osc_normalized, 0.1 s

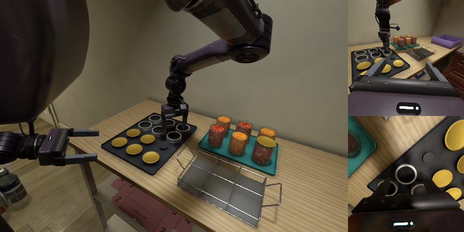R 432 -356 60, 0 0 -100, -20 98 0, 88. L 249 -63 155, 11 -98 -18, -99 -11 0, 110. Base. Camera -192 -202 476, 85 -21 -48, -22 -98 3

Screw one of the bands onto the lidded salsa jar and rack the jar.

[-0.002, 0.000, -0.061, 0.000, 0.000, 0.000, -0.60, 0.000, 0.000, 0.000, 0.000, 0.000, 0.000, -1.00, 0.000, 0.000, 0.000]
